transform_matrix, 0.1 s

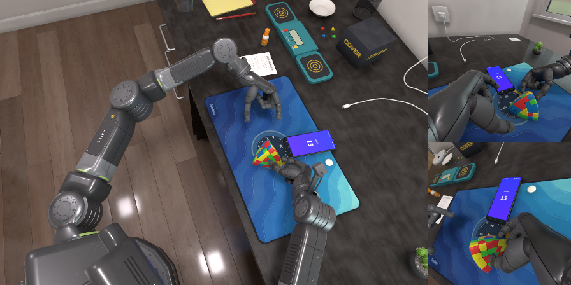R 706 197 45, -35 80 -49, 89 12 -44, 24, tips 15 20 124, 15 74 125, 6 44 74, -10 40 66, -22 39 59. L 702 331 100, -15 -69 -70, -96 27 -5, 52, tips 15 -1 125, 15 -93 126, 6 -43 74, -10 -41 66, -21 -39 60. Camera 414 0 801, 16 38 -91, 94 -33 2
right matrix: 0.293 0.890 -0.350 0.706 0.592 0.119 0.797 0.197 0.750 -0.441 -0.492 0.045; gripper: 0.024; thumb: 0.015 0.020 0.124; index: 0.015 0.074 0.125; middle: 0.006 0.044 0.074; ring: -0.010 0.040 0.066; little: -0.022 0.039 0.059
left matrix: -0.222 -0.963 -0.154 0.702 -0.670 0.265 -0.693 0.331 0.709 -0.051 -0.704 0.100; gripper: 0.052; thumb: 0.015 -0.001 0.125; index: 0.015 -0.093 0.126; middle: 0.006 -0.043 0.074; ring: -0.010 -0.041 0.066; little: -0.021 -0.039 0.060

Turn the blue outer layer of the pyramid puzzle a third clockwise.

right matrix: 0.358 0.896 -0.264 0.695 0.558 0.021 0.829 0.189 0.749 -0.444 -0.493 0.044; thumb: 0.015 0.019 0.124; middle: 0.006 0.043 0.073; ring: -0.010 0.040 0.065; little: -0.021 0.039 0.059
left matrix: -0.163 -0.982 -0.098 0.689 -0.686 0.185 -0.704 0.352 0.709 -0.048 -0.703 0.123; gripper: 0.071; thumb: 0.015 0.013 0.124; index: 0.015 -0.105 0.124
